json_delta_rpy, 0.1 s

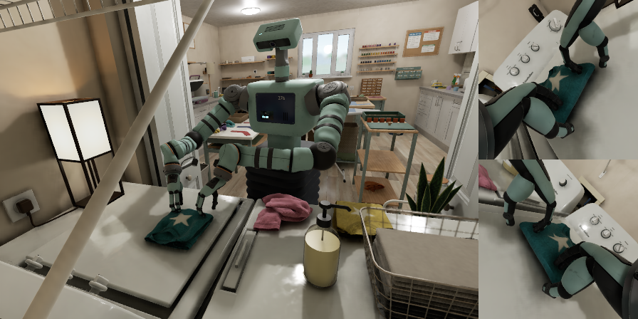R 566 -128 41, 1 9 -100, 80 59 6, 37, tips 13 14 104, 17 64 105, 3 64 105. L 535 -21 44, 6 -8 -100, -99 13 -7, 37, tips 13 -15 104, 18 -64 105, 3 -65 106. Base. Camera 1013 470 470, -76 -55 -35, -57 82 -6

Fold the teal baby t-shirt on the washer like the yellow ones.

{"right": {"position": {"x": -0.4, "y": 0.0, "z": -2.0}}, "left": {"position": {"x": -0.2, "y": 0.1, "z": -2.0}}}
